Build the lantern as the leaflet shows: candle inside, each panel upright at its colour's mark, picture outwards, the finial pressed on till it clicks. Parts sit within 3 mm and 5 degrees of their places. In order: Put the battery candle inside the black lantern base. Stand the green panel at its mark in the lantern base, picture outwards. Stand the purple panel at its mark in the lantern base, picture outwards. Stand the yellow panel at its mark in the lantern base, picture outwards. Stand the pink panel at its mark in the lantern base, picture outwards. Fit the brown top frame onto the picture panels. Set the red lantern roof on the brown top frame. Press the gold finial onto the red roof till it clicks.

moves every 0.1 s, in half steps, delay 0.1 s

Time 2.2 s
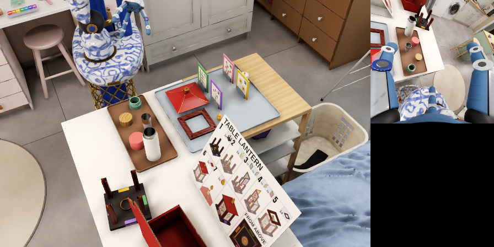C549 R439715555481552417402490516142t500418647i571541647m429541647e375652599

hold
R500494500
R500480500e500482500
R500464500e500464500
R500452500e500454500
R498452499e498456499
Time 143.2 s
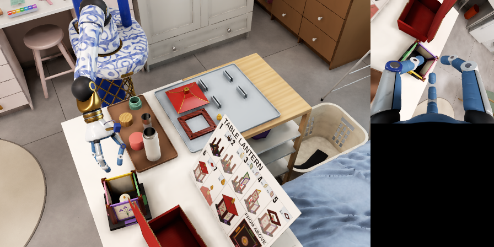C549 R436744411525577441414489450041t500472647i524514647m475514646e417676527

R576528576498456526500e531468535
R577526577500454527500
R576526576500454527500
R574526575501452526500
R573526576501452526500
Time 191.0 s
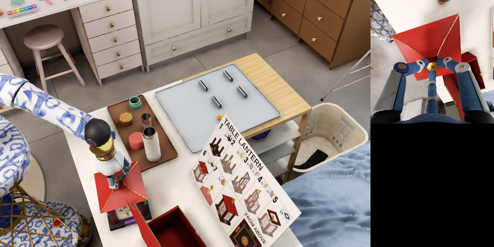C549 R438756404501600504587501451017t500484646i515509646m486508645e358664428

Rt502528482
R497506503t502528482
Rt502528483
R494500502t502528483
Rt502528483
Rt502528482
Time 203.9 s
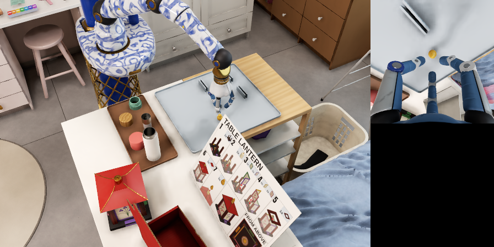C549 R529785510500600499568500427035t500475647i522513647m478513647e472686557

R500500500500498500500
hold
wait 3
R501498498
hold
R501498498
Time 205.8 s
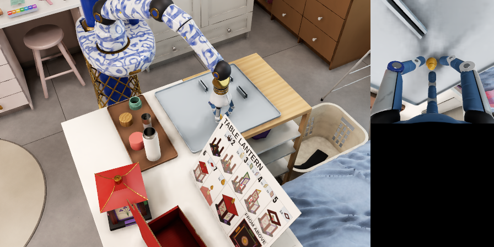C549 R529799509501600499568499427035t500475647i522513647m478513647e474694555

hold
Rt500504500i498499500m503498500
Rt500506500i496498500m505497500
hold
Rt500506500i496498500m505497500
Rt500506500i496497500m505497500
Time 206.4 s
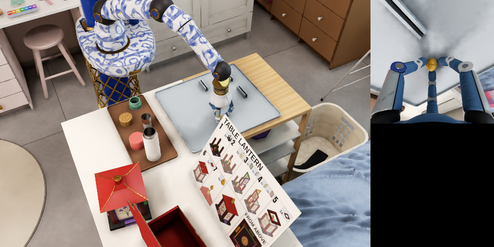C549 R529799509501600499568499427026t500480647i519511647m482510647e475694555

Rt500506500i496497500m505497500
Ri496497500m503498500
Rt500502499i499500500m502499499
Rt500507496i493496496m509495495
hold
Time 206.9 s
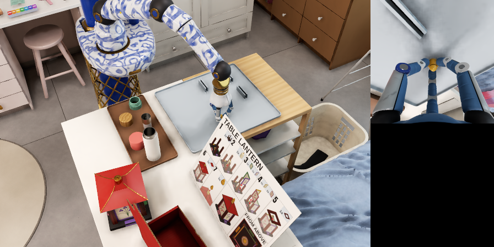C549 R529799509501600499568499427018t500485648i516509647m485509648e474694555

Rt500507497i492495496m509495496
Rm506497498
Rt500504499i492496497
R500498500
R500480500
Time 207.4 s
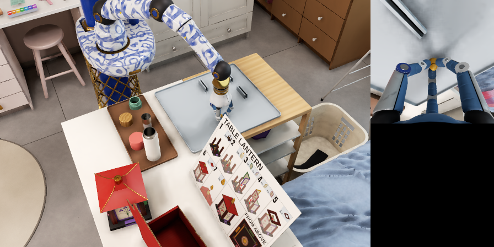C549 R529799509501600499568498427012t500488646i515508646m489506646e474694555

R496456499
R475434494495498494500t500505498i491495496m507497497
R452426487487496488500t500506497i490495495m509496496
R432426481483496482500t500507497i489494494m510496495
R420432480482496481500t500508496i488493493m511496494
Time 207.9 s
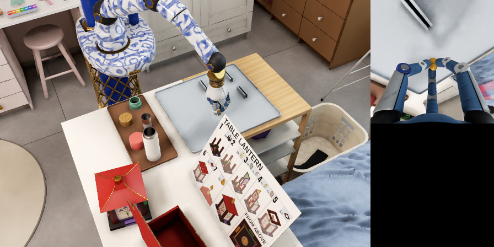C549 R525787507506600495569492428011t500488646i514508646m489506646e469680557

R415438477484496485500i487493493m512495494
R415440477486498489500t500509496i486492492m513494493
R418440476489498494500t500509495i485491491m514494492
R418438476491498498500t500510495i483491490m515494491
R418438476490498500500t500511494i482490489m516493490
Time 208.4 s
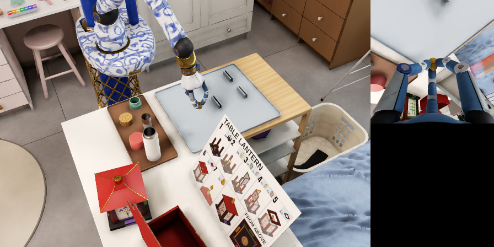C549 R503769501519596480569473433010t500489646i514508646m489506646e449658562

R418438476490500500500i481490488m517493490
R416438475490500500500t500512493i480489487m518492489
R418438476489500502500t500513493i479488486m519492488
R418438476487502500500i478488485m520491487
R420438478487502500500t500514493i477487485m521491487
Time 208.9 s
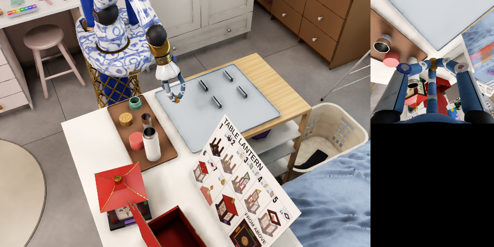C549 R482753495520594471569465437010t500490645i514508646m489506646e432646569

R422442477487502500500t500514492i476486483m522490485
R430446477487502500500t500515492m523490485
R443458483489502502500t500515491i474485481m524490483
R460470487492502501500t500516491m525489483
R480484493
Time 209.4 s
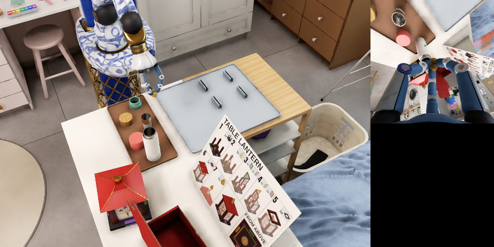C549 R462738489520589460568458440010t500490645i514508646m489506646e420640579

Ri473484480m526490483
hold
hold
hold
hold
B499498501
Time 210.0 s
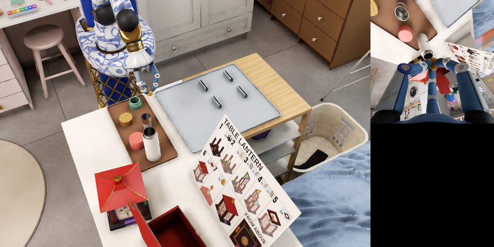C549 R460736488519589458568457440010t500490645i514508646m489506646e419640580

B498494503
B497489505
B497484507
Rt501515491i473484479m526491482 B495480509
B494476511
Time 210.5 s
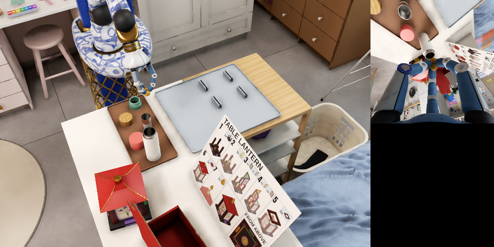C549 R457736488520589459569457441010t500490645i514508646m489506646e415640579

B493472513
B492469514
Rt501514492i472484478 B491465516
B491461518
B490458519
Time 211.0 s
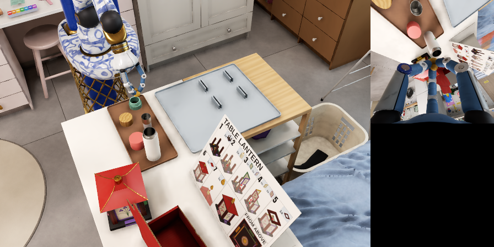C549 R447736487522589460572457445010t500490645i514508646m489506646e401640577

B489455520
B488452522
B488451523
B488449523
Rt501514492i471484477m527492482 B488447524
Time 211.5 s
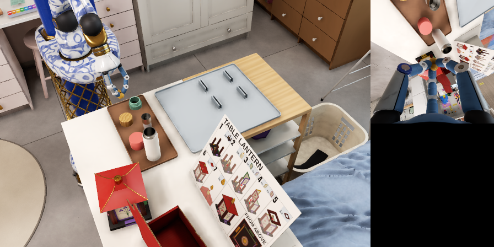C549 R431736485525589462576457451010t500490645i514508646m489506646e380640571

B487446525
Rt501513493 B487445525
B487445525
B487444525
B487445525
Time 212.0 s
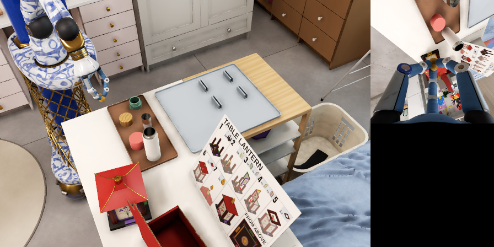C549 R414736481529589464580457458010t500490645i514508646m490507646e355640562

B487446525
R500500500 B487447524
Rt501513493i470484476 B487449523
B488450523
B489452522
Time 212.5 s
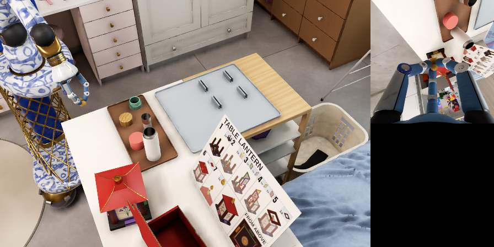C549 R397736476532589467584457465010t500490645i514508646m490507646e331640551

Rt501512494m526491483 B489455520
B490459519
B491462518
Rt501512494i469484475 B491464516
B492468514
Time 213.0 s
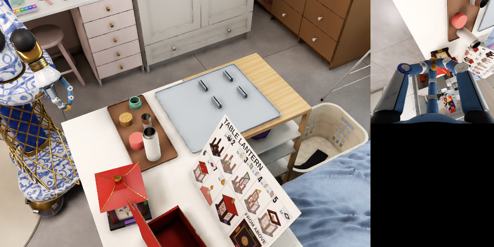C549 R385736471534589469586457471010t500490645i514508646m490507646e313640541

B493470516
B494474513
B491478504
B492484502
Rt501512494i469483474m526492483 B496489503
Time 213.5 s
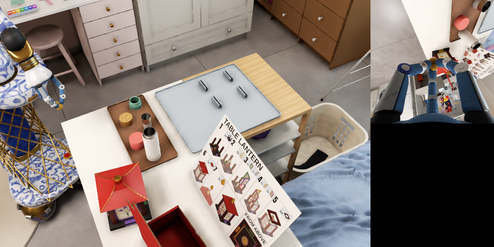C549 R378734471535588470587457476010t500490645i514508646m490507646e298639536

Rt501512494 B500495503
Rt501512494 B502498504
Rt501512494 B505496509
Rt501512494i468483474 B509489519
Rt501511494i468483473 B514480529
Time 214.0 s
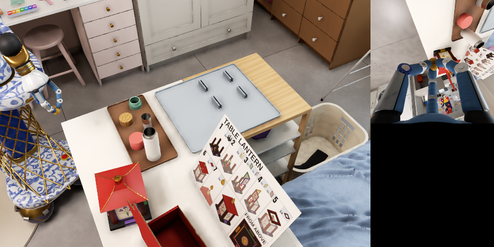C549 R378735467536589471587457477010t500490645i514508646m490507646e296639532

Rt501511494 B518472539
Rt501511494 B523465548
Rt501511494 B526459557
Rt501511494 B530454563
Rt501511494 B533451570
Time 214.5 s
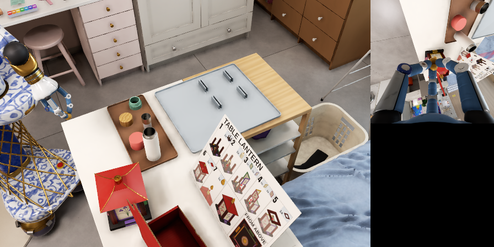C549 R390737461540589479590458491010t500490645i514508646m490507646e297639519

Rt501511494 B536448576
R497502495500500500500t501511494m526493483 B538445579
R495500497t501511494i468483472 B539443581
Rt502511494 B540442582
Rt502511494 B539443581
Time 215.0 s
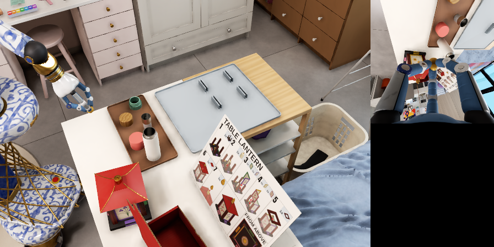C549 R410736468545589490588457518010t500490645i514508646m490507646e303638494

Rt502511495i467483472 B538444579
Rt502511495 B536447576
R496500501t502511495 B534450571
Rt502511494 B530455563
Rt502511494i467482471 B526460555
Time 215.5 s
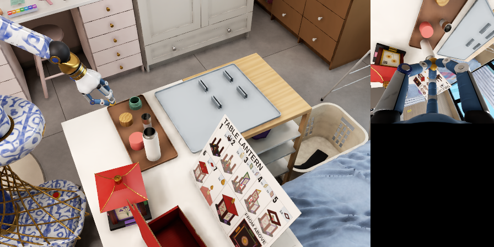C549 R428736476546589503580457542010t500490646i514509646m490507646e319638472

Rt502511494 B522466547
Rt502511495m526493484 B518472539
Rt502510495 B512480529
Rt502513493i465481467m529491480 B506488517
Rt502513493i465481468m528492481
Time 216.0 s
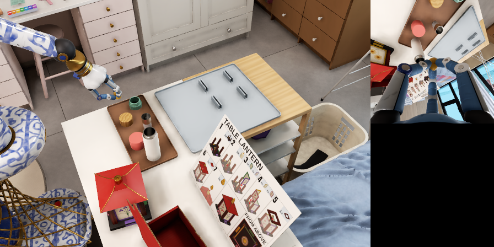C549 R432734480546588510573456553010t500490646i514508646m490507646e333639461

Rt502511495i467482471m526493484
Rt502513493i465481467m529491481
Rt502512494i465481468m528492482
Rt502511494i467482470m526494484
Rt502511494
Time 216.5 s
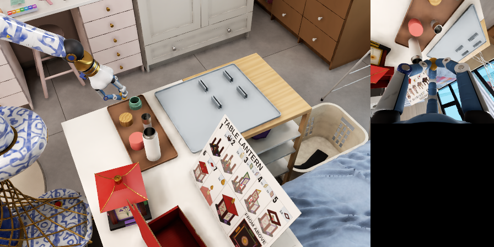C549 R437736482545589510573457553010t500490646i514508646m490507646e338640462

Rt502511494
Rt502510495
Rt502510495
Rt502510495
Rt502510495
R501500487t502510495
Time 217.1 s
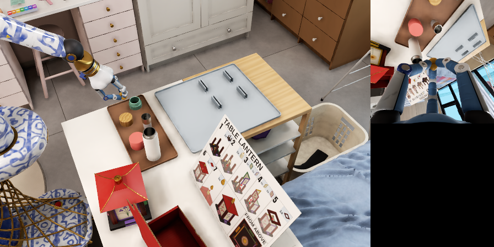C549 R436736482545589510573457554010t500490646i514508646m490507646e338640462

R501502463497502501500t502510495
R503502435495504502500t502510495
R503502411493504501500t502510495
R504502399493504501500t502510495
R504504392493506501500t502510495
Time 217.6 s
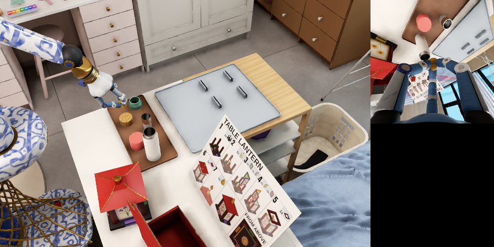C549 R437736470544589506574459553010t500490646i514508646m490507646e337640460

R505504391492506503500t502510495
R503504390490504507500t502510495
R504502392493504510500t502513493i464480466m528492481
R505504391495504515500t502512494i465481468m527493483
R508502390498504523500t502515492i463480464m530491480
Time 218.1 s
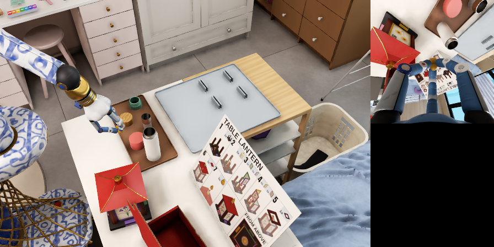C549 R437737441540592499578466553010t500490646i514508646m490507646e341641455

R507502391500502529500t502517490i461479460m533489476
R508502394504500530500t502519489i461478459m534488474
R508502403508498532500t502518489i462479462
R507506422507498529500t502516491i465481467m532490477
R504512447504498520500t502516490i464481465m532489476
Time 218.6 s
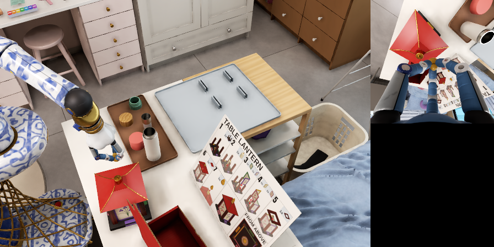C549 R438738412516599502585486552009t500490645i514508646m490507646e359649446

R502514472502500510500t502518490i462479462m534488475
R500512489t502512494i465481468m528492481
R501508498t502509496i470484475m526494485
R499504502t502509495i469483473
Rt502510495i466482470
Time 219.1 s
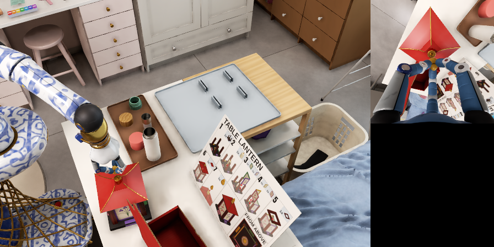C549 R439741405506600504585493552010t500490646i514508646m490507646e366655441

R500500500t502510495m525495485
Rt502510495
Rt502510495
Rt502510495
R500502500t502510495
R501506498t502510495
R499510497t502510495
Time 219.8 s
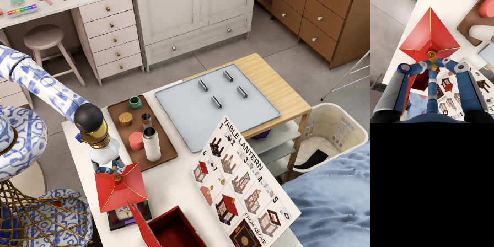C549 R439742405506600504585493552010t500490646i514508646m490507646e366655441

R499512497t502511495
R498510499t502511495
R500510500t502511495
R500510500t502511495
R500510500t502511495
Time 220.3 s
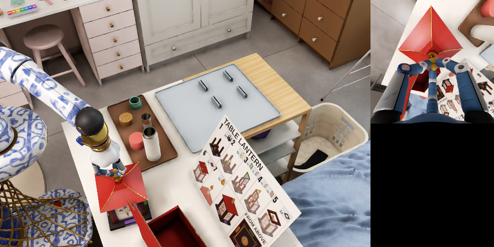C549 R438745404506600504585493552010t500490646i514508646m490507646e367656441

R500510500t502511494
R500510500t502511494
R500512500t502511494i466481469
R500512500t502510495
R500510500t502510495
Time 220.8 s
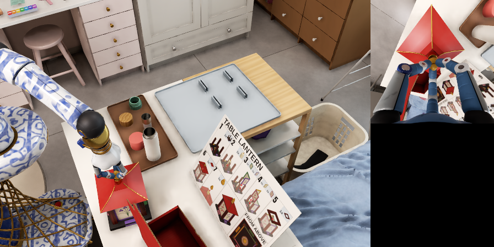C549 R438748404506600504585493552010t500490646i514508646m490507646e368656440

R500510500t502511494
R500506500t502511494
Rt502511494
R500500500t502513493i464480465m528493482
Rt502513493
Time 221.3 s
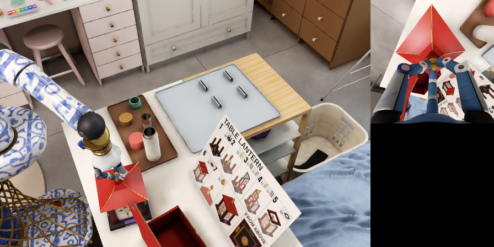C549 R438749404506600504585493552010t500490646i514508646m490507646e368657440

Rt502513493i464481466
Rt502513493i465481467
Rt502513493
Rt502513493
R500502500t502510495i467482471m525495485
R500506500t502510495
R500508500t502512494i465481467m527494483
R500512500t502515492i463479463m529492480
R500514500t502517490i461479460m532490477
R503516499t502518489i463479463m533489475
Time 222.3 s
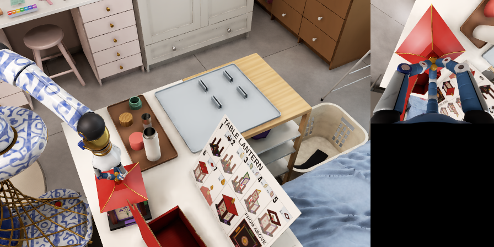C549 R438750404506600504585492552010t500490645i514508646m490507646e368657440

Rt502518490i463480464
Rt500524483i467480472m532480471
hold
R501516498499500502500
hold
R500514500
R500510500
R500506500
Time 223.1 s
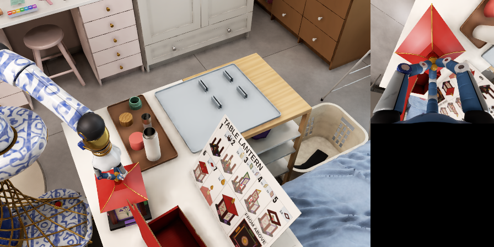C549 R438750404507600504585492552009t500491645i514508646m490507646e369657440

R501502498
Rt500515491i478487486m521487485
R500500500t500503499i496498498m504498498
Rt500499500i501500500m499500500
Rt500498500i501501500m499501500
Ri502501500m498502500
Rt500498500i502501500
